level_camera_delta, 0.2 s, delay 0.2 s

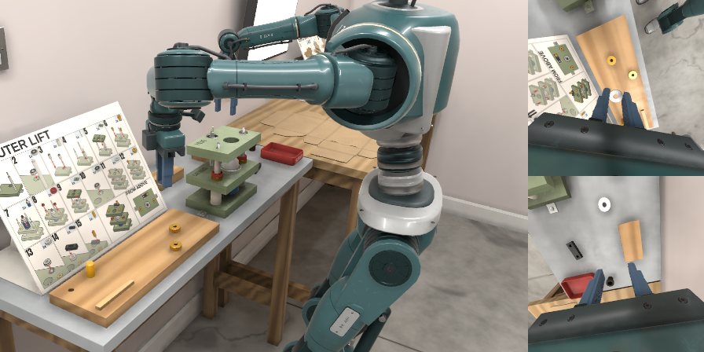R -79 548 1628, 0 100 1, -90 -1 44, 42. L -178 534 1089, -1 100 0, 50 1 -86, 22. Base. Camera 687, 3 43 90, 100 -7 0

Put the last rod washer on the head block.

R500500500 L537464592500522500478 B500500500
